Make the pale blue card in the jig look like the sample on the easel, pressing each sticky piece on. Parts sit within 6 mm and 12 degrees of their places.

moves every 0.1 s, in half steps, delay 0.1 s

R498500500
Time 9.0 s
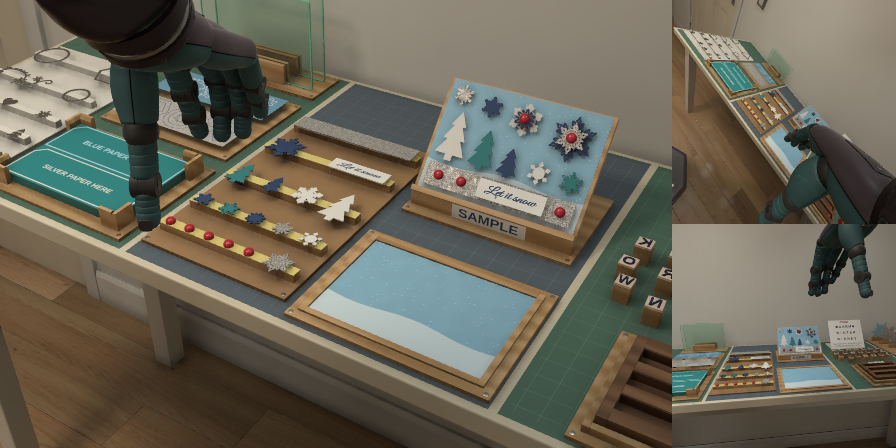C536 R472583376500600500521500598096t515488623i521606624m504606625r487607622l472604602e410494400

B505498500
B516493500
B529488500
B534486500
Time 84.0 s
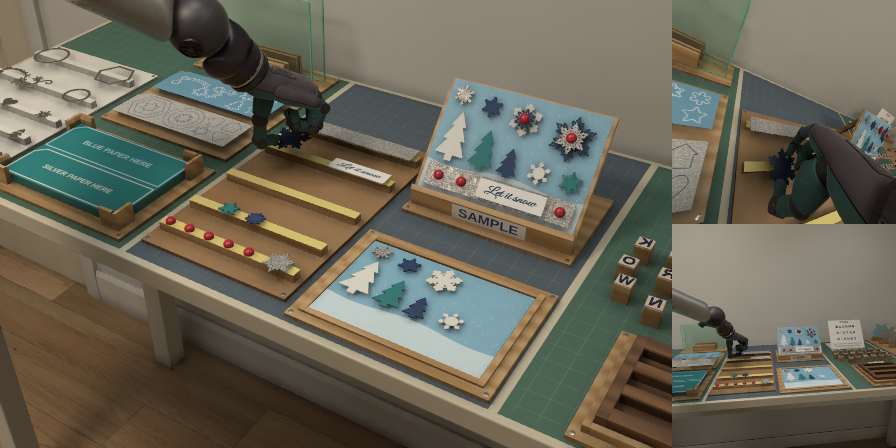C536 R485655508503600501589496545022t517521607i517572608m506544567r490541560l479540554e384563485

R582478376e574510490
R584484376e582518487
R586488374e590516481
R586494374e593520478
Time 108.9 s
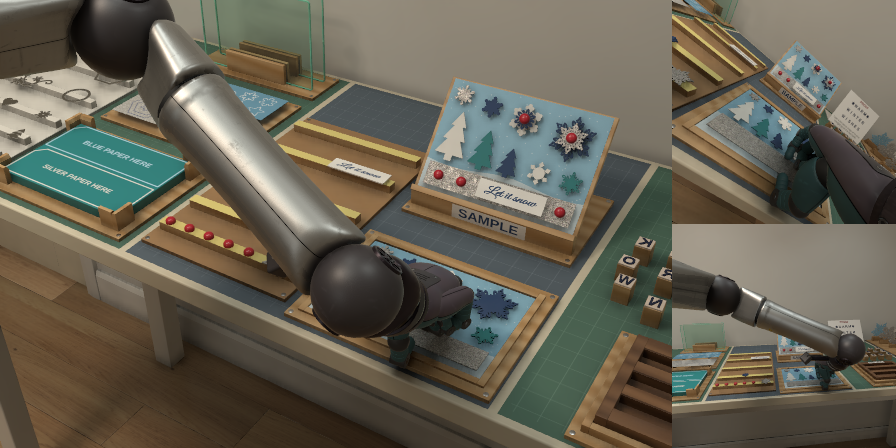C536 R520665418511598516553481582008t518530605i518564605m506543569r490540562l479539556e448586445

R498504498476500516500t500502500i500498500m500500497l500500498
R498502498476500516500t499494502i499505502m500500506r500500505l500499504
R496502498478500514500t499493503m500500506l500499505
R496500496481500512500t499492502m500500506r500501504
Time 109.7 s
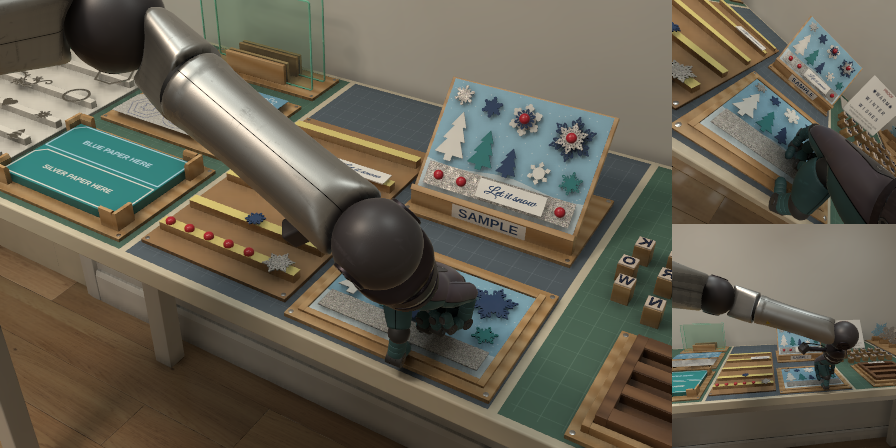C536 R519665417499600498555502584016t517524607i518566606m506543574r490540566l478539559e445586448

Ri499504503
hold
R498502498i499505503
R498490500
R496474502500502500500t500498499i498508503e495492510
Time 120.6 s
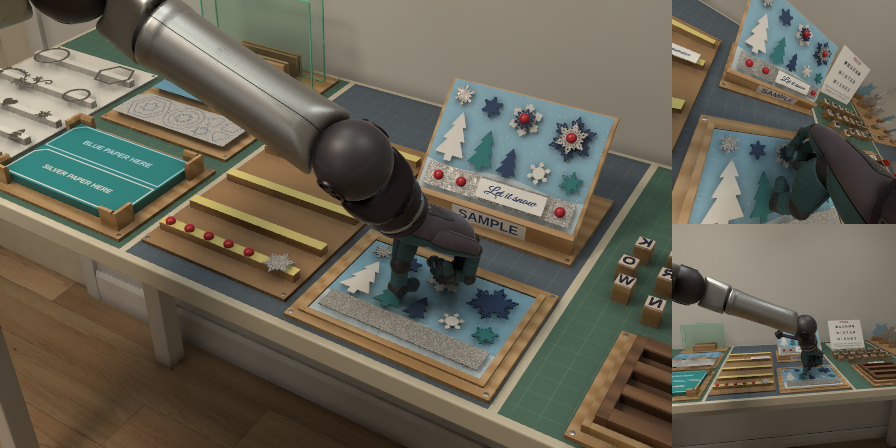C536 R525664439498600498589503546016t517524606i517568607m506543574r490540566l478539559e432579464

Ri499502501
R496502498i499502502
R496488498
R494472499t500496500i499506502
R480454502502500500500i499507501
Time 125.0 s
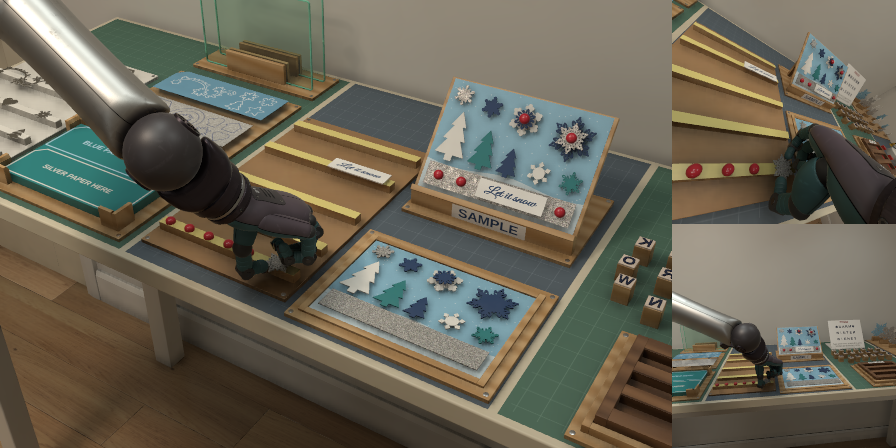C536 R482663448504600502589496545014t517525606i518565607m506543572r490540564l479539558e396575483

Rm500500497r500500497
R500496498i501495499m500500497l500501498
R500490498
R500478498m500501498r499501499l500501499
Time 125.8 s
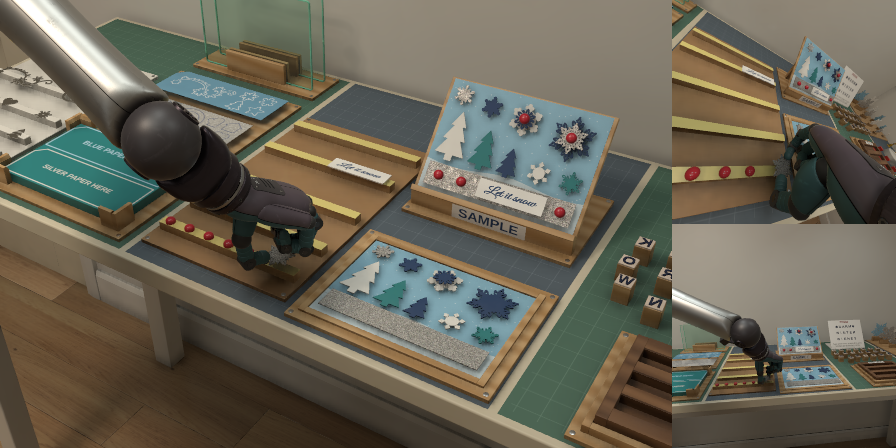C536 R483659448504600502589496545013t517527607i518565608m506544567r490541560l479540554e396572483

R622462465
R643472459
R652482456
R656492454e624518433
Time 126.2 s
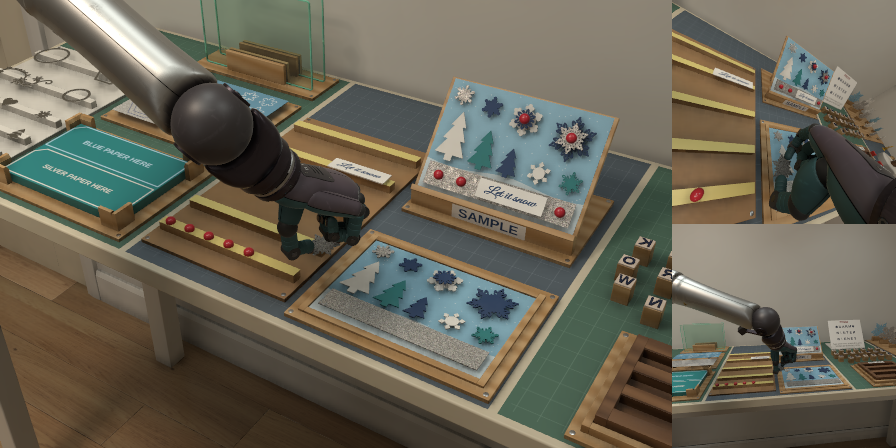C536 R501653443503600502589496545013t517526606i518565607m506544567r490541559l478540554e415571476

R656502454e623524423
R656514454t500502499i501496499m500500499e620536412
R650524456l500501499e610538407
R633532460e594540409
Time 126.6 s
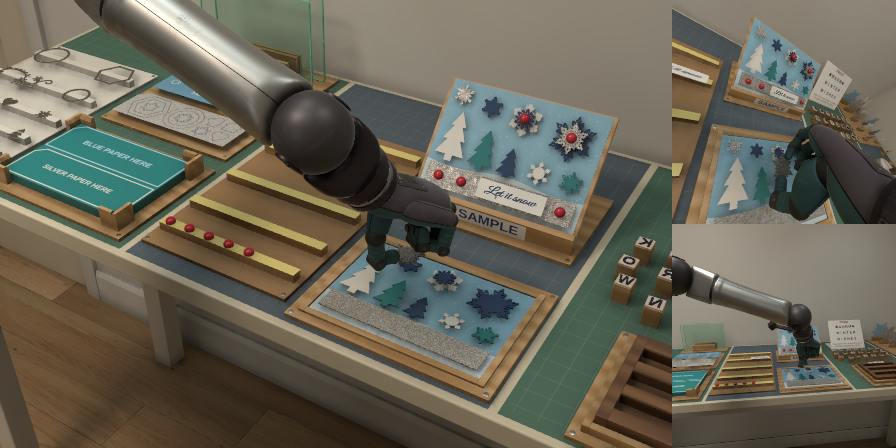C536 R522653437503600502589496545013t517526606i518565607m506544567r490541559l478540554e429573467

R606538469e575540419
R569528479l501500500
R535516490m500500501l501499501
hold
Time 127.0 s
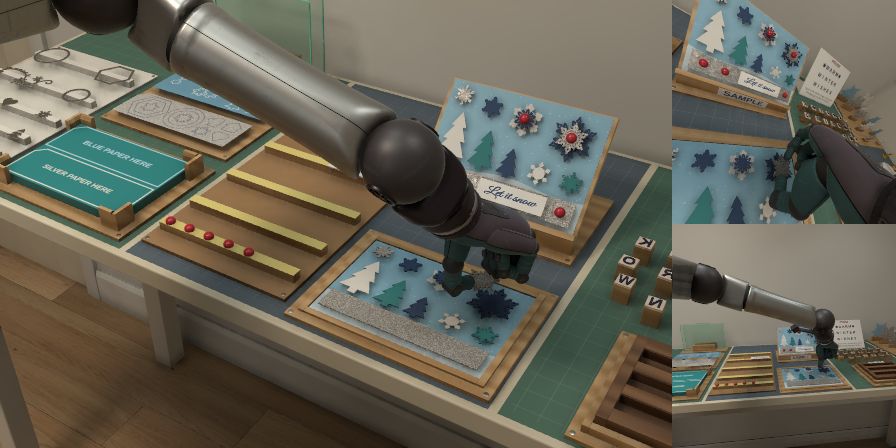C536 R541658432503600502589496545013t517526606i518565608m506544566r490541559l479541553e443579453

hold
Rt499501500i500497499m500500499
hold
R498502500m500499500
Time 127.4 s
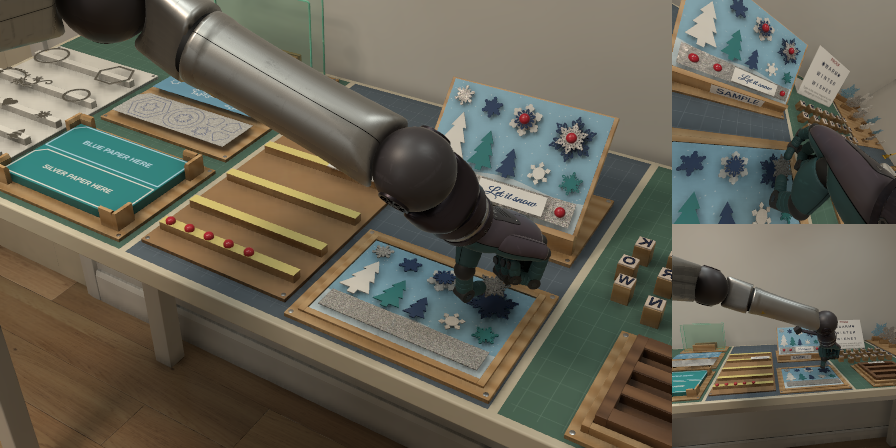C536 R542659431504600502589496545013t517526607i518565608m506544566r490541559l479540554e443580453

R498514500t500501499m500500501
R498528500500498500500
R498534498
R498530498
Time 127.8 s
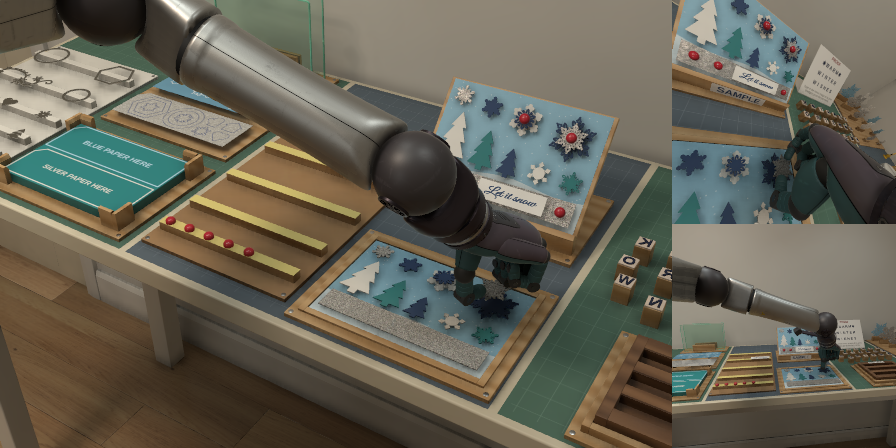C536 R542661431504600502589496545013t517526607i518565608m506544567r490541559l479540554e443581452

R498520498
Ri500498499
Rt500501500i500499500
Rt500499500i500501500
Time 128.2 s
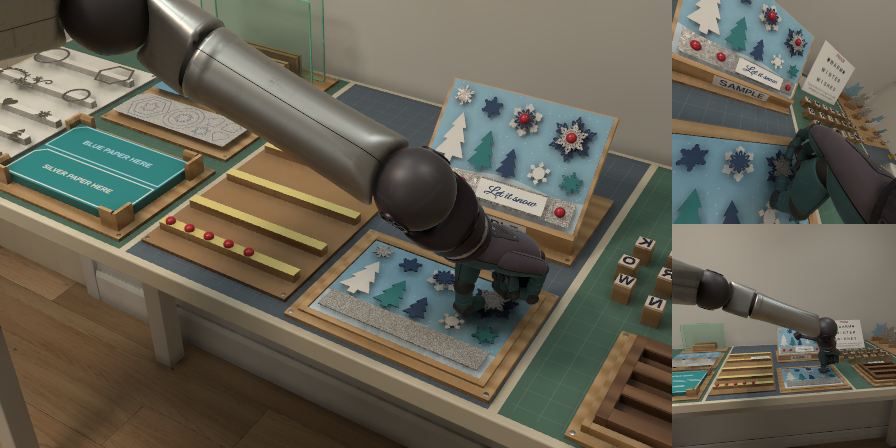C536 R542664431504600502589496545013t517527606i517565608m506544567r490541559l479540554e444582451

Rt500496501i500503500
Rt499494501i499505500
Rt499493502i499507501m500499503r500500502l500500502
Rt499495501i499504500m500499505r500500503l500499504
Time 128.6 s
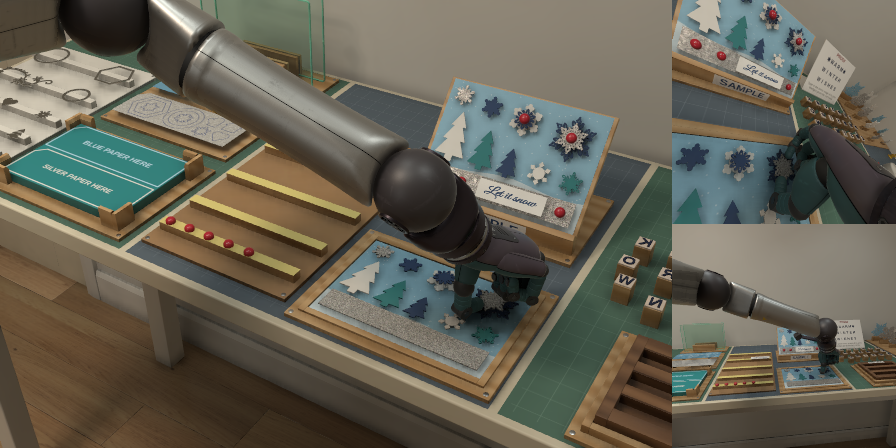C536 R542665432504600502589496545018t516523606i517569608m506544567r490541559l479540554e444583451

Rt500496501i500502500m500500505r500500504l500499504
R496498498m500500504r499500503l500499503
R496486498500500502500t501497501l500500502
R494476495497500506500r500500502
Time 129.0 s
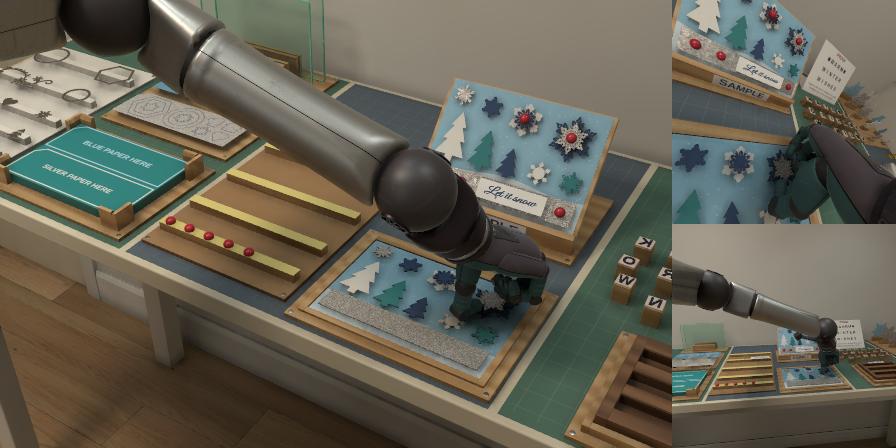C536 R542665431503600502589496545022t516520606i517572608m506543573r490541564l478539558e444582451

R477474488495500510500
R458480477495500512500t500502500r500499501e488488517
R458494477495500510500t500503499r500499501
R469506485t500503499
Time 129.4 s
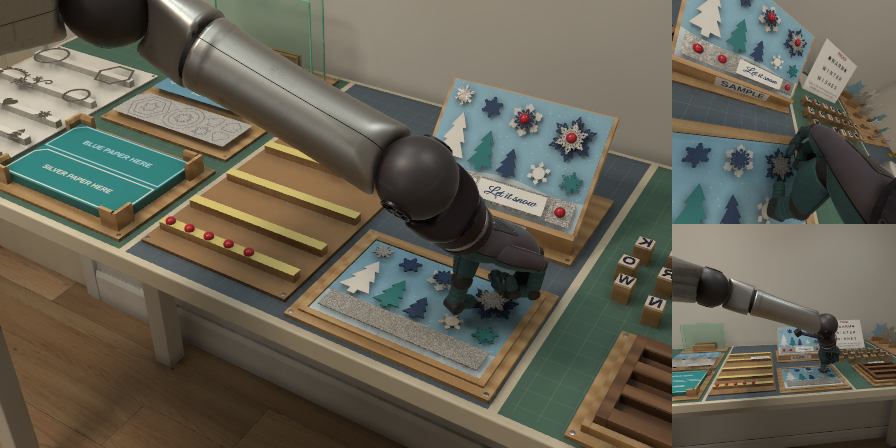C536 R540662430500600500589500545024t517519607i517572608m506543574r490541565l478539559e443580452

R487514493
R494518495
hold
R496508498
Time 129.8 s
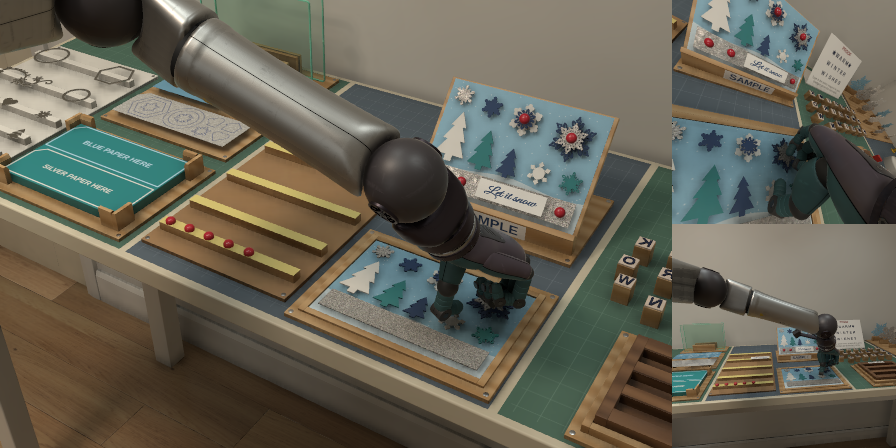C536 R536663428497600499589503546021t517521606i517572607m506543574r490540566l478539559e442581453

hold
hold
R496490498
R492474501t500501500
R476464514500494500500t500502500i500498501
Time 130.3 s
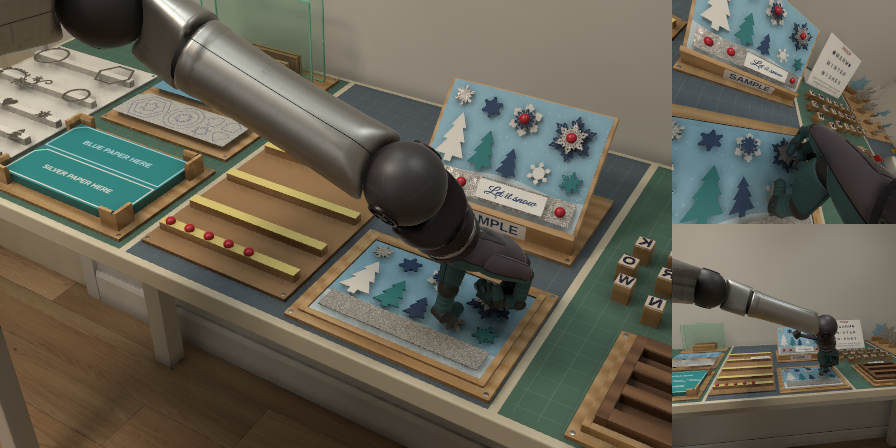C536 R536664428497600499589503546021t517521606i517572607m506543574r490540566l478539559e442581453

R454458533500490498500t500505499i500495499m500500497r500500497l501500498e468474541
R430458557502482498500t500506499i501493498e443474560
R411458577502478496500t500500501i500499500m500500501r500500501l500500501e426472573
R405460595502474496500i499503501r500500502e422470572
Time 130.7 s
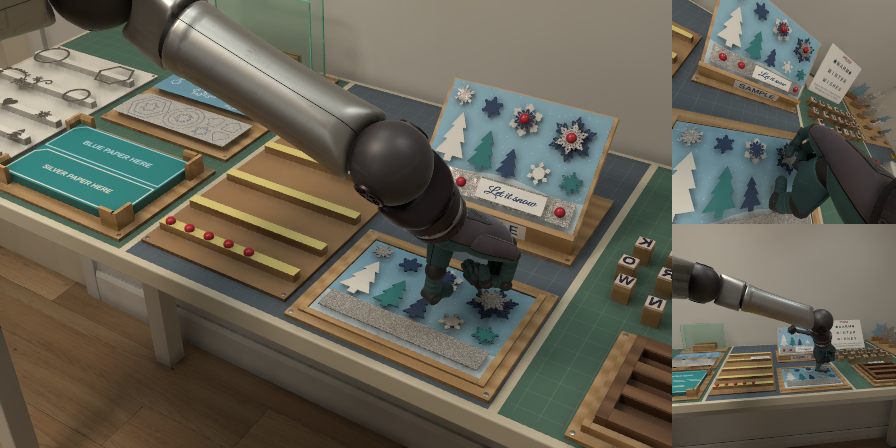C536 R530658434498600499586502550013t517527605i518567606m506543571r490540563l479539558e436577461

R404462604502474496500r500500502e414466571
R410468611502472498500t500499500e415474563
R415472620504472498500e411476559
R426480625504472498500e420482548
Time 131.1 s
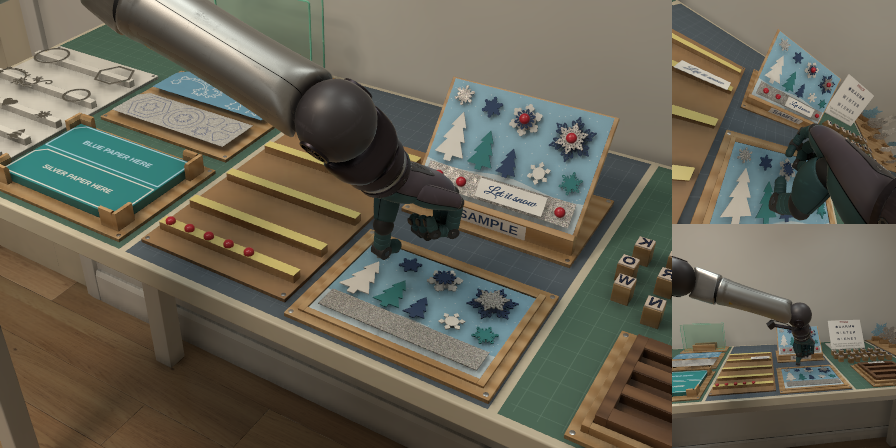C536 R516652449500600500579500562018t517524607i517570608m506543574r490540566l478539560e423572471

R436488632504474498500e423488542
R451494638504474498500
R463502641502474496500
R481508643502472496500e468510515
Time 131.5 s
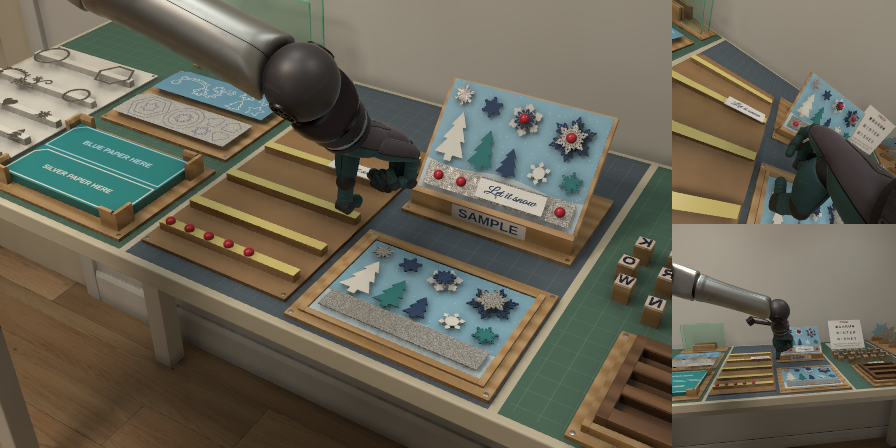C536 R507650469501600502569498572018t517524607i517570608m506543574r490540566l478539560e412570477

R495514640502472496500e485518506
R507516625504476496500e504522498
R515516604504480496500e513520493
R513512570e515518494
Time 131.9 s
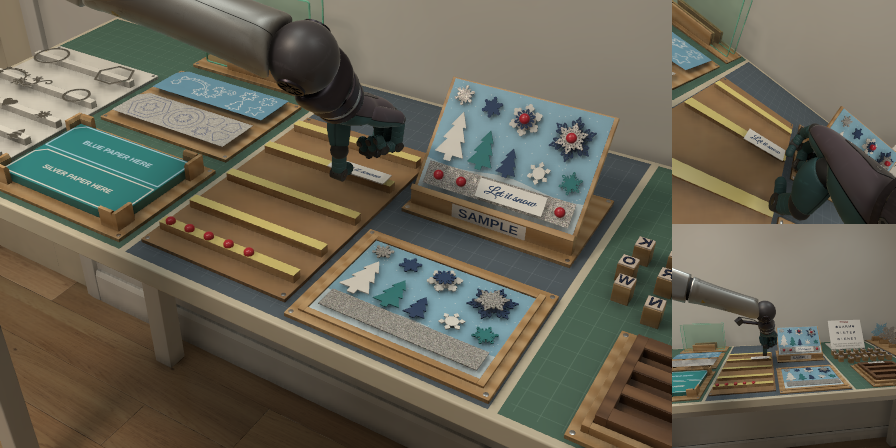C536 R506652488502600503560496580018t517524607i517570608m506543574r490540566l478539560e410572478

R510508539
R504504517
hold
hold
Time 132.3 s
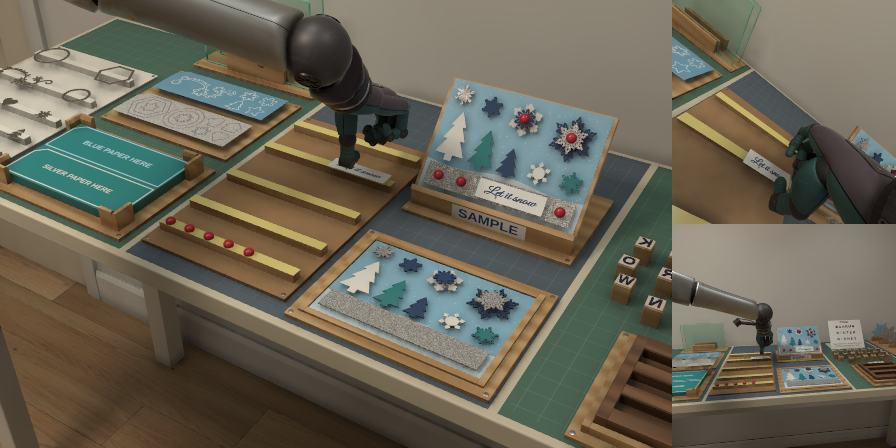C536 R508654497503600504555495583018t517524607i517570608m506543574r490540566l478539560e412574477

hold
hold
R494522501500498500500
R490546503
R490556503
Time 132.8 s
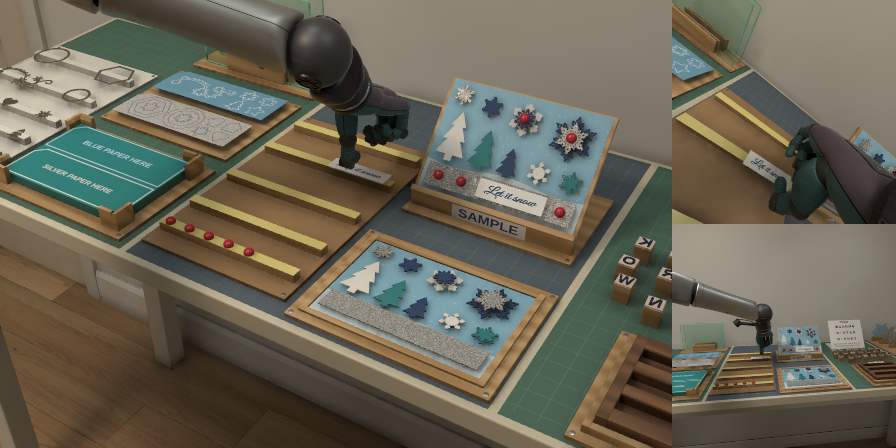C536 R508655498503600504555495583018t517524607i517570608m506543574r490540566l478539560e412575477

R492546501
R496528500
hold
R498504500
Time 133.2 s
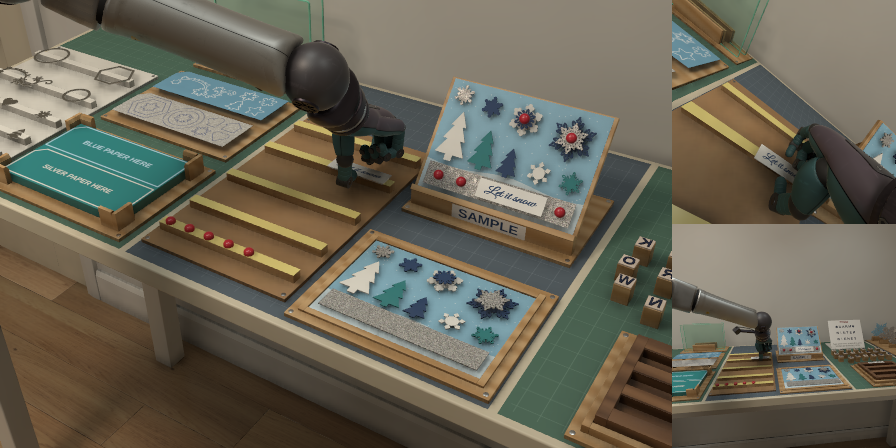C536 R507663498503600504555495584018t517524607i517570608m506543574r490540566l478539560e413578477

Rt501505500i501495500
hold
Ri501495500
Ri500495500
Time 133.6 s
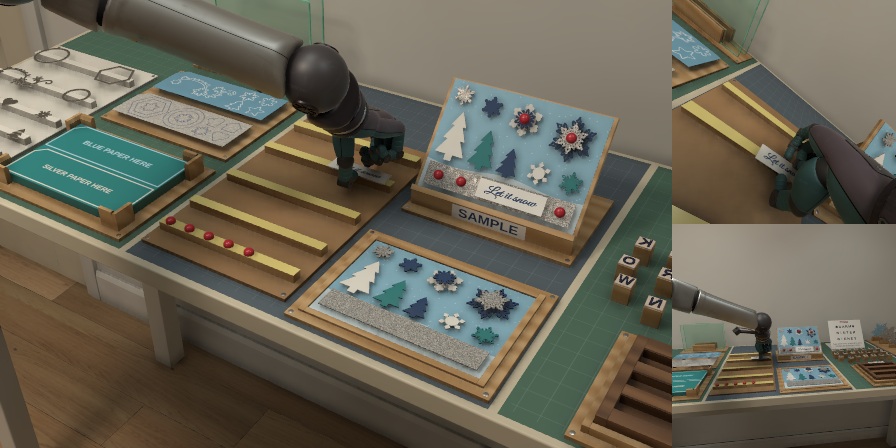C536 R507663498503600504555495584011t518528607i518566608m506543574r490540566l478539560e413579477

Rt499496499i500495500
Rt500498499i500499500
Rt500501499i501498499m500500499r500500499l501500499
Rt500504499i500497498m500500497r500500497l501500497
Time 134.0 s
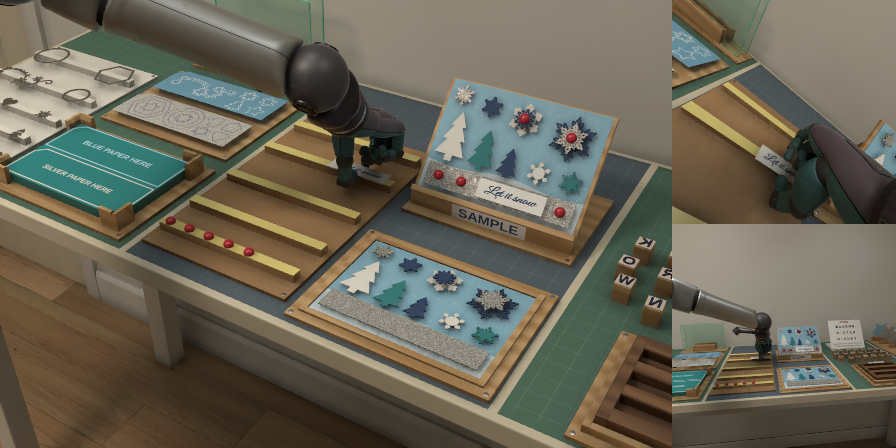C536 R507663498503600504555495584011t517527606i518563608m506543574r490540566l479539559e413579477

Rt500504499i500496498m500500497
Rm500500497r500500497l500500497
Ri501495499m500500497r500501498
R498494498m500500497r500501498l500501498
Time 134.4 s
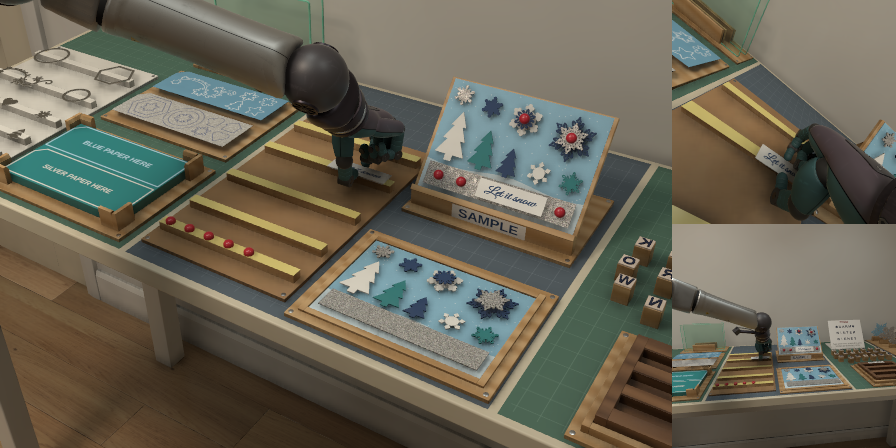C536 R507663498503600504555495584009t517529606i518563608m507543570r490540562l479539556e413579477

R500490498i501495498r500501498
R498478498
R496466496e491488505
R489460473
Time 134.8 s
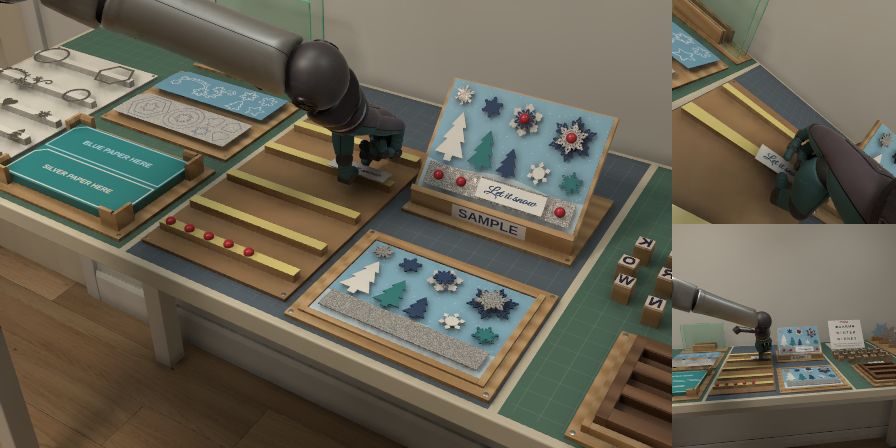C536 R507661498503600504555495584009t518529606i518563608m507543568r490541560l479540555e412578477

R482462444
R478464407e491476505
R475466379e498478502
R481470361e513484495
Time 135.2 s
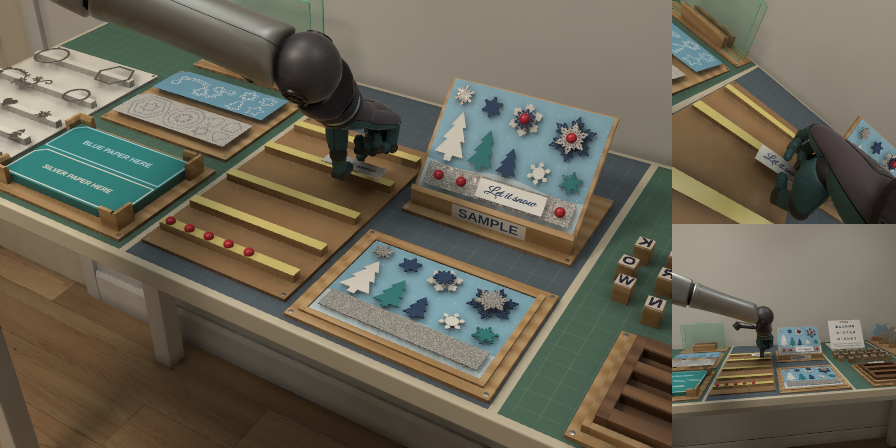C536 R504655487503600504555494584009t518529606i518563608m507543568r490541560l479540554e410574478

R488476350e530490487
R500484347e549496477
R509488344e568502465
R518496345e579506456
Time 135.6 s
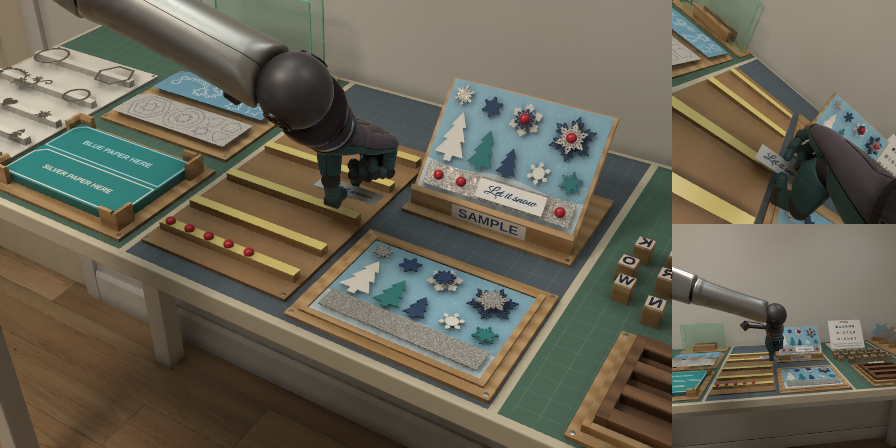C536 R503652468504600504555494584009t518529606i518563608m507543568r490541560l479540554e414573476

R526502346e586514447
R536508349e591520437
R544514352e594526428
R551522357e598534414
